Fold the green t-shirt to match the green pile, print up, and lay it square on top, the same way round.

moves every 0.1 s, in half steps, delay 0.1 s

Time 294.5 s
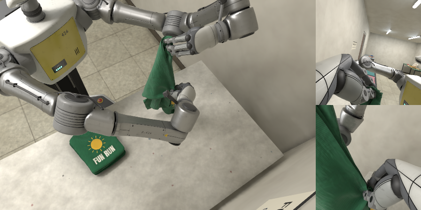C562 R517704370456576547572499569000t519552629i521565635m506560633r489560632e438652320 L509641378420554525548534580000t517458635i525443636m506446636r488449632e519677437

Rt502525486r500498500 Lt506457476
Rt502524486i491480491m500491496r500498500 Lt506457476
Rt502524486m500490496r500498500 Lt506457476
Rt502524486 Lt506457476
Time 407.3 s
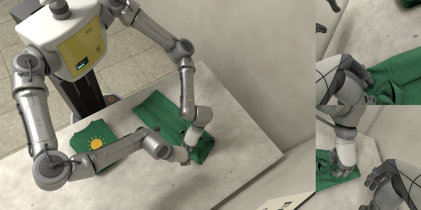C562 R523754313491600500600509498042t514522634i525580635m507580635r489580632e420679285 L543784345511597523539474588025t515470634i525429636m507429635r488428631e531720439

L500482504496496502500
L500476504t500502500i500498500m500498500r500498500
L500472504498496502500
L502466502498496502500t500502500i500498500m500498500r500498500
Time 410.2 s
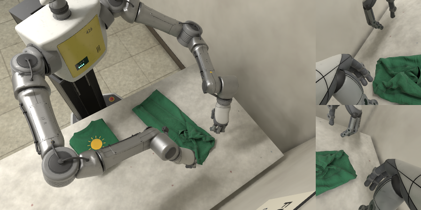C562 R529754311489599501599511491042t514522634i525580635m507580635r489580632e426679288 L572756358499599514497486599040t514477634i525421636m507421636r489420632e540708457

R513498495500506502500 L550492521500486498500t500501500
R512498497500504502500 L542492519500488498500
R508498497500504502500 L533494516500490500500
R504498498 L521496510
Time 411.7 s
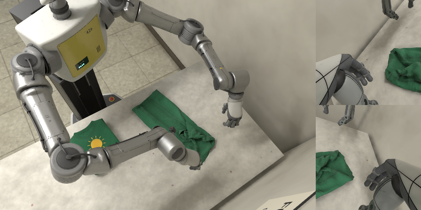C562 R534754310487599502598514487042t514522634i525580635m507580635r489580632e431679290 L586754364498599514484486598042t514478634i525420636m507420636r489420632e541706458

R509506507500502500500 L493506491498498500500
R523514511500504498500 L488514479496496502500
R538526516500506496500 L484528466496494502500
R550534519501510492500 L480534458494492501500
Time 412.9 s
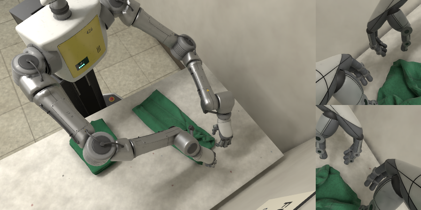C562 R558775319500600508595502468042t514522634i525580635m507580635r489580632e448699307 L578775343492600499466498594042t514478634i525420636m507420636r489420632e533720446

R500540502 L496540500496494500500
R498540500500502498500 L496538500
R498534502 L498534502e492504485
R496530500 L498528502
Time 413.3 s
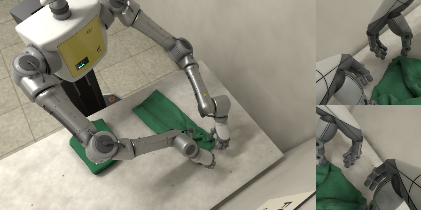C562 R559784320502600509594501466042t514522634i525580635m507580635r489580632e449706311 L577783342492600497463500593042t514478634i525420636m507420636r489420632e530725445

R496524502 L498524502
R496522504 L496522502
R496516500 L496516500
R498510500 L496510500
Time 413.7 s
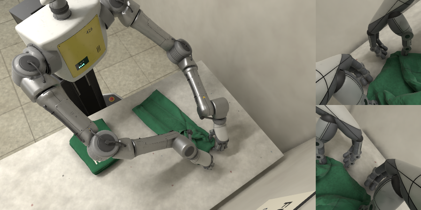C562 R559789320503600508594501465042t514522634i525580635m507580635r489580632e449710314 L578789343492600497463500593042t514478634i525420636m507420636r489420632e529726443

R498506502 L498506502
hold
L498502502
R498502500t500499501
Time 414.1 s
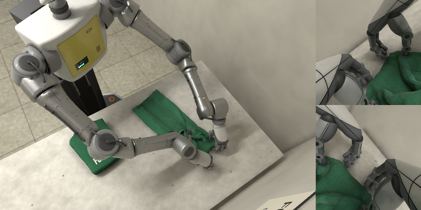C562 R559790320503600508594500465042t514522634i525580635m507580635r489580632e449711315 L578790342492600497463500593042t514478634i525420636m507420636r489420632e528726442

hold
Lt500501500
hold
Rt500500501i500499500 Lt500501500i500501500
Rt500501500 Lt500500501
Rt500502500m500498500r500498500 L498502502t500499500i500503499m500502499r500502500
Rt500503499i500501500m500499500r500497500 Lt500498500r500505500
Rt501509498i500498500m500498499r500495500 Lt501491498i499506499m500504499r500508500
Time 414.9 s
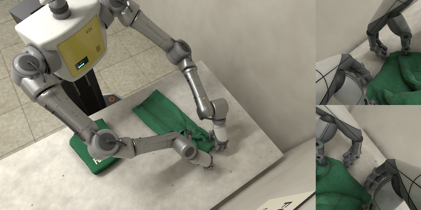C562 R559790319502600508594501465041t514522634i525580635m507579635r489579632e449711315 L578790342492600497463500593040t514478634i525422635m507421635r489421632e528726442

Rt500502500i500500501m500499500r500498500 Lt501497500i500502500m500502500r500502500
Rt500503500i500496500m500497500r500498500 Lt500492499i500503500r500502500
R498502502t500499500i500498500m500500501 Lt502479495i499510498m500505499r500502500
Rt501515497i499491498m500496499r500497500 Lt503466488i498518495m499510497
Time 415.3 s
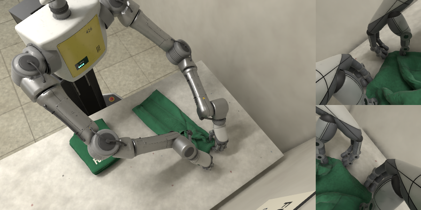C562 R559790319502600508594501465036t515526634i525579636m507577635r489576632e449711315 L578790343492600497463500593033t515474634i525425635m507424635r489425632e528726442

Rt503529491i499485496m500492497r500497500 Lt502475491i499514496r500504500
Rt503530490i499484496m500491497 Lt499493498i500505499m500505499r500505500
Rt501515495i499491498r500496500 Lt498503502i500502500m500501501r500505500
Rt498498502i500499501m500498501r500495500 Lt498506503i500500501m500500502r500504500
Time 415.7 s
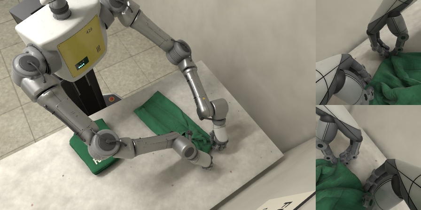C562 R559791319502600508594501465001t519549627i524564632m507570633r489573632e449711315 L578791342492600497463500593002t519452628i524436633m506433632r489430632e528727442

Rt497492504i500501501r500495500 Lt498507503r500504500
Rt497492504i500502501 Lt498506503i500499501
Rt497491503i500504501m500501501r500500499 Lt498506502i500498501m500499500r499500500
Rt497489503i501505501m500503501r500503500 Lt498509502i500495501m501497501r500495500
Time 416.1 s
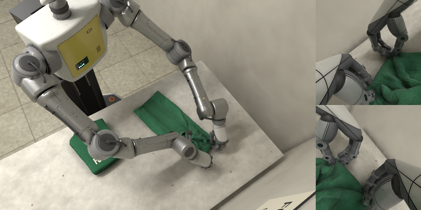C562 R559791319503600508594500465005t518545630i524565633m507568634r489567632e449711315 L578790342492600497463500593008t517458631i524435634m506433634r489435632e528726443

Rt498487503i501506502m500504501r500505500 Lt498511502i501493501m501496501r500492500
Rt498488503 Lt498511502m500496501
Rt498490502 Lt498509502
Rt499496501i500499500m500499500r500498500 Lt499503501i500501500m500502500r500502500
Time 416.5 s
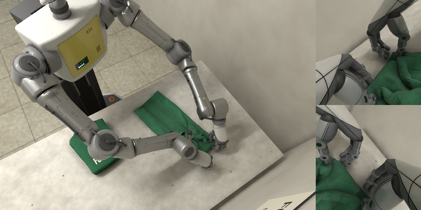C562 R559790319503600508594500465021t516534633i525571635m507572635r489572631e449711315 L578790342492600497463500593022t516466633i525429635m507429635r489428632e528726443

Rt500502500m500499500r500495500 Lt500498500m500502500r500505500
Rt501508499i500496499m500498500r500495500 Lt501490498i499506499m500503499r500506500
Rt500500501i500499500r500500499 Lt500500501i500501500m500501500r500500499
Rt500503499i500497499r500499500 Lt500499500i500501500m500501500r500501500
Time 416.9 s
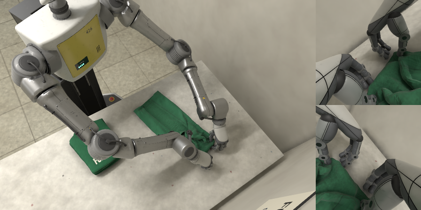C562 R559790320503600508594500465021t516534634i525570635m507571635r489568632e449711315 L578790343492600497463500593020t516466633i525430635m506430635r489432632e528726442

Rt499496500i500501500r500502500 Lt500495498i500503499m500503499r500503500
Rt500499500i500499500m500499500r500499500 Lt501488496i499508498m500505498
Rt500498500i500502500m500501500r500498500 Lt501481494i499511497m500507498
Rt500507498i499497499m500498499r500497500 Lt501483494i499510497
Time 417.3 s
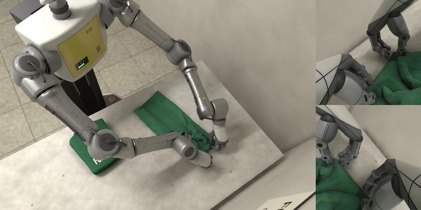C562 R559790319503600508594500465018t516535633i525569635m507570635r489569631e449711315 L578790343492600497463500593009t517460632i524435634m506433634r489435631e528726442

Rt500498501i500500501m500499500r500499500 Lt500489496m500504499r500502500
Rt500501500i500500501r500499500 Lt499494498i499506499r500503500
Rt501512496i499493498m500496499r500499500 Lt499498500i499503499m500502500
Rt499497501i500498500m500500501r500501500 Lt499501501i500502500r500502500
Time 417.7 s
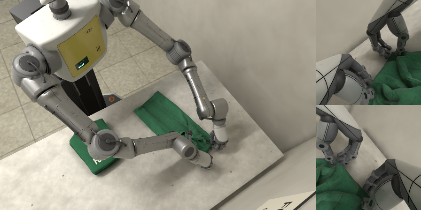C562 R559790319503600508594500465016t516537633i525568636m507569635r489566631e449711315 L578791343492600497463500593000t518454631i524437634m506437634r489437631e528726443

Rt499499500i500498499m499500500r500499500 Lt499503501i500501500m500501501r500502500
Rt499503499i500497499m500499499r500497500 Lt499504501
Rt500511497i499493498m500496499 Lt499504501i500500501r500502500
Rt501514496i499492498m500495499
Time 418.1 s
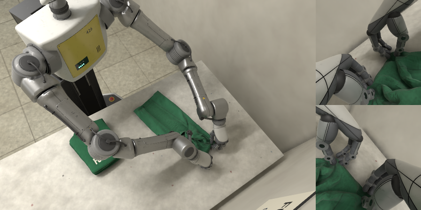C562 R559790319503600508594500465009t517540632i524564634m506567635r489565631e449711315 L578790342492600497463500593002t518456632i524438634m506437635r489440631e528726443

Rt502521490i499488495m500493497r500499500 Lt499501501i500501500
Rt502524487i498485493m500491496r500498500 Lt499498501i500503499m500501500
Rt502523487i498484493r500497500 Lt500490497i499507497m500503499
Rt502522489i498483493 Lt502481492i498512495m500507497r500501500
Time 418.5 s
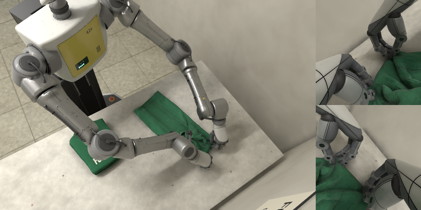C562 R559791319503600508594500465000t519552628i524560633m507558631r489562631e449712315 L578790342492600497463500593002t518456633i525438635m506438635r489441631e528726443

Rt502522488i498481492m499496499r500498500 Lt504469483i497519491m499511495r500502500
Rt502522487i496480491m499495499r500498500 Lt504468482i497520491m499511495
Rt502522487i494480491m500494499r500497500 Lt504468482m499511495
Rt502521488i493480491r500497500 Lt504468482i499521490
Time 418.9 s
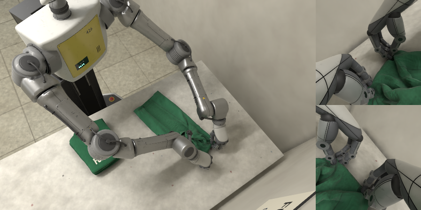C562 R559791319503600508594500465000t520556628i528559634m506555631r489559631e449712315 L578790343492600497463500593000t518454632i521438635m506441634r489443631e528726443

Rt502521488m500496499 Lt504468482i501522490r500501500
Rt501520488i492481492r500498500 Lt504468482
Rt497486507i496499501m500504504r500497500 Lt504468482
Rt498489506i499495500m500503504r500495500 Lt504468482
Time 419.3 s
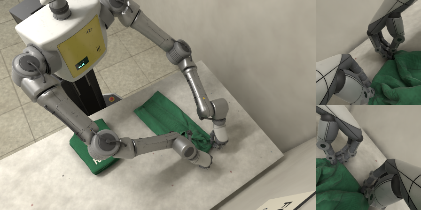C562 R559791320503600508594500465000t520557628i523563636m506552631r489556631e449712315 L578790343492600497463500593000t518454632i518438634m505442634r489444631e528726443

Rt498491505m500501503 Lt504468482
Rt499495503i500492499m500499502 Lt504468482
Rt499497503i499492499m501498502 Lt504468482i503523490
Ri499491498 Lt504468482
